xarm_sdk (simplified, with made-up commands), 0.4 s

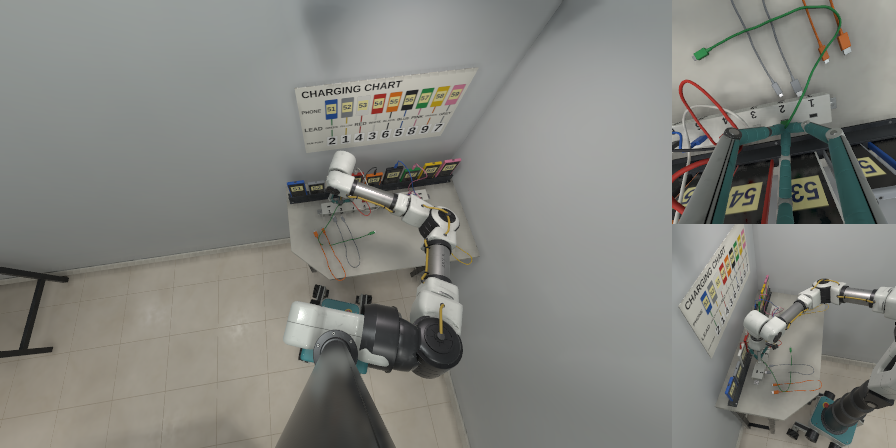R 529 86 75, 4 1 -100, 37 93 2, 0, tips 0 -3 200, 6 4 200, -2 4 200. Base. Camera 37 7 1078, 35 7 -93, 20 -98 0
arm.set_servo_cartesian([529.0, 86.0, 75.0, 178.6, 1.8, 158.2])
arm.set_gripper_position(0)
arm.move_thumb(0.0, -3.3, 199.7)
arm.move_index(5.8, 3.8, 199.6)
arm.move_middle(-2.2, 4.3, 199.6)
base.move(0.0, 0.0, 0.0)

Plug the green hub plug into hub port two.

arm.set_servo_cartesian([528.0, 85.0, 66.9, 178.9, 1.6, 158.2])
arm.set_gripper_position(173)
arm.move_thumb(0.0, 19.1, 189.8)
arm.move_index(-22.1, -13.0, 185.6)
arm.move_middle(23.8, -13.6, 184.7)
base.move(0.0, 0.1, 0.0)
